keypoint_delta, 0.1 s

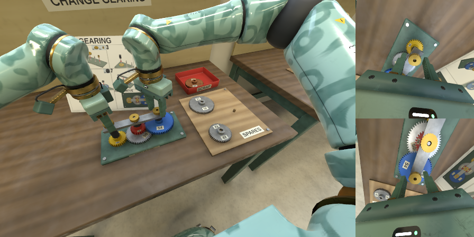R -71 306 308, 1 100 -1, -80 1 59, 43. L -220 308 251, 0 100 0, -66 0 76, 44. Base. Camera 414, 0 75 66, 100 0 0

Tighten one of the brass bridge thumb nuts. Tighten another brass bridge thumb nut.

R500501500470500498529499503 L500500501529499495470499503
